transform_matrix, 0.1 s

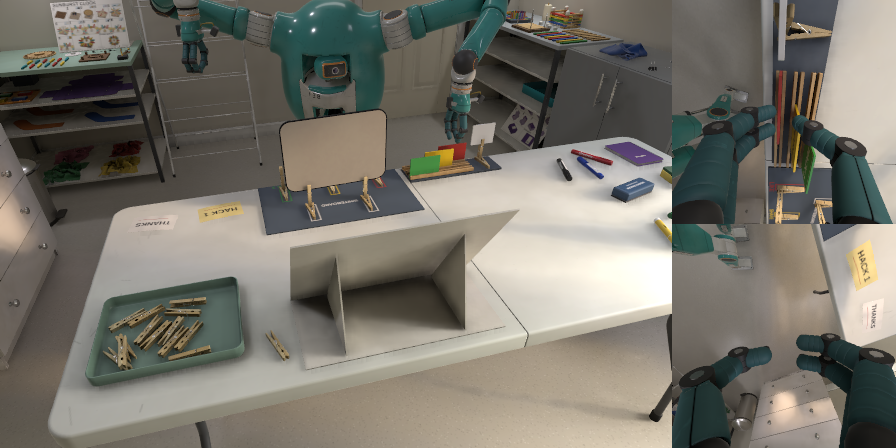R 361 -360 1073, 0 0 -100, 100 -2 0, 24, tips 0 -21 129, 12 20 131, -12 20 131. L 305 438 849, 1 0 -100, 94 34 1, 17, tips 0 18 146, 12 -17 147, -12 -17 147. Base. Camera 1697 224 1451, -82 -11 -57, -11 99 -3
right matrix: 0.024 1.000 0.003 0.361 1.000 -0.024 -0.005 -0.360 -0.004 0.003 -1.000 1.073; gripper: 0.024; thumb: 0.000 -0.021 0.129; index: 0.012 0.020 0.131; middle: -0.012 0.020 0.131
left matrix: -0.342 0.940 0.008 0.305 0.940 0.342 -0.001 0.438 -0.003 0.007 -1.000 0.849; gripper: 0.017; thumb: 0.000 0.018 0.146; index: 0.012 -0.017 0.147; middle: -0.012 -0.017 0.147
base: 0.000 0.000 0.000

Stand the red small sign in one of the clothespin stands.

right matrix: 0.024 1.000 0.003 0.361 1.000 -0.024 -0.005 -0.360 -0.005 0.003 -1.000 1.073; index: 0.012 0.021 0.131; middle: -0.012 0.021 0.131
left matrix: -0.343 0.939 0.007 0.298 0.939 0.343 -0.001 0.438 -0.004 0.006 -1.000 0.835; gripper: 0.018
